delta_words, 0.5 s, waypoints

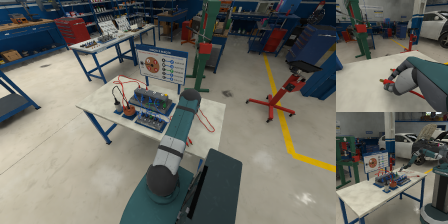R 224 782 818, -29 75 60, 90 0 44, 3, tips 16 34 125, 16 59 125, 7 45 63. Base. Head -61 46. Camera 1626, 0 72 69, 100 0 0

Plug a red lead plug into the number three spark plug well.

R left 1 up 26 away 1 tipaway 0 close 3t500508498i501492497m500500500 B500500500
